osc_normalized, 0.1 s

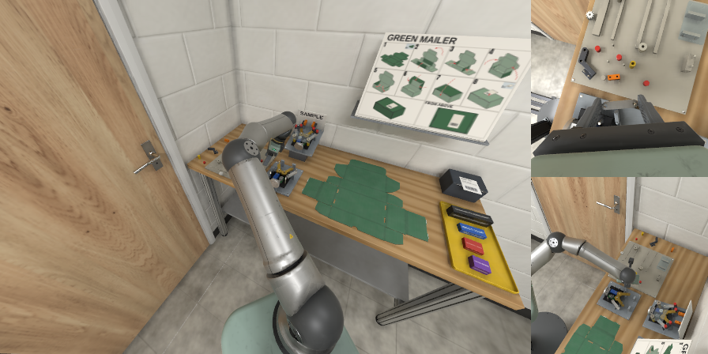R 662 -135 78, 19 33 -93, 88 -48 1, 65. Base. Head -21 44. Camera 9 121 626, 67 -26 -69, -36 -93 0

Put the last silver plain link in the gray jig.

[-0.043, -0.029, -0.009, 0.002, -0.003, 0.033, 0.01, 0.000, 0.000, 0.000, 0.000, 0.000]
